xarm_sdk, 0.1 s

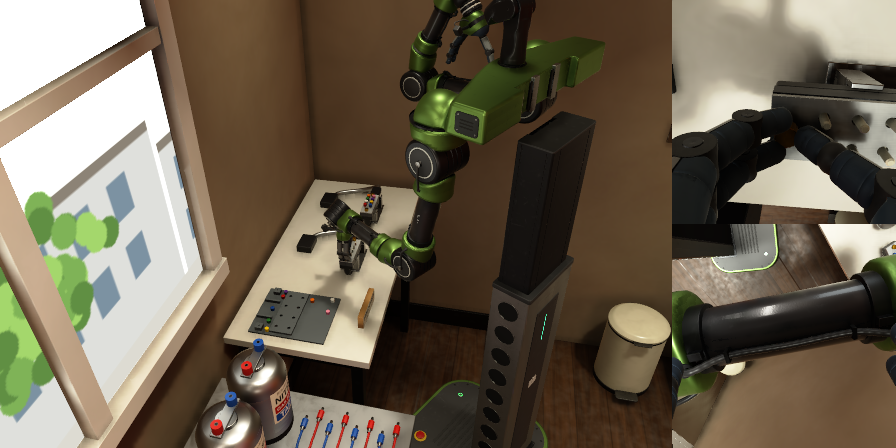R 276 -198 1626, 0 0 -100, 100 0 0, 126, tips 0 -75 146, 12 74 147, -12 74 147. L 524 125 953, -2 4 -100, 46 -88 -4, 3, tips 0 15 144, 12 -4 146, -12 -5 146. Base. Camera -663 1273 2261, 60 -56 -58, -71 -70 -5
right.set_servo_cartesian([275.7, -197.7, 1625.8, -179.8, 0.0, 90.0])
right.set_gripper_position(850)
right.move_thumb(0.0, -74.8, 145.6)
right.move_index(11.5, 73.6, 146.7)
right.move_middle(-11.5, 73.6, 146.7)
left.set_servo_cartesian([523.7, 125.1, 953.2, -177.7, -0.2, 27.7])
left.set_gripper_position(17)
left.move_thumb(0.0, 15.1, 144.2)
left.move_index(11.5, -3.8, 145.9)
left.move_middle(-11.5, -5.4, 145.7)
base.move(0.0, 0.0, 0.0)

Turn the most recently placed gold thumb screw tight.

right.set_servo_cartesian([275.7, -197.3, 1625.8, -179.8, 0.0, 90.0])
left.set_servo_cartesian([525.8, 125.4, 953.5, -178.3, 0.2, -8.8])
left.set_gripper_position(0)
left.move_thumb(0.0, 4.9, 140.1)
left.move_index(11.5, 3.8, 142.7)
left.move_middle(-11.5, 2.2, 142.2)
base.move(-0.1, 0.0, 0.0)
